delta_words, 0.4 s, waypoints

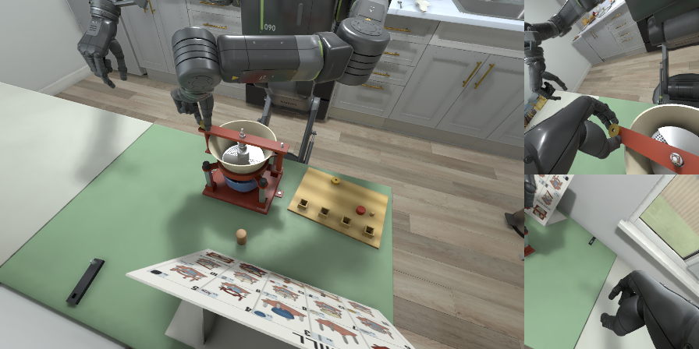R -388 332 611, 0 100 0, -33 0 -94, 16, tips 15 25 124, 15 69 125, 7 44 74, -10 40 66, -21 39 60. L -130 361 470, 1 100 0, 46 0 -89, 17, tips 16 -31 124, 24 -64 125, 6 -62 125, -10 -43 56, -22 -42 51. Base. Camera 562, 2 76 65, 100 -3 0

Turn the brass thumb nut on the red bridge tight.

R right 0 tipaway 0 open 1t500500500i500500500m500500500r500500500l500500500 L away 1 cw 17 close 15t500484495i498509497m500507497r500500500l500500500 B500500500
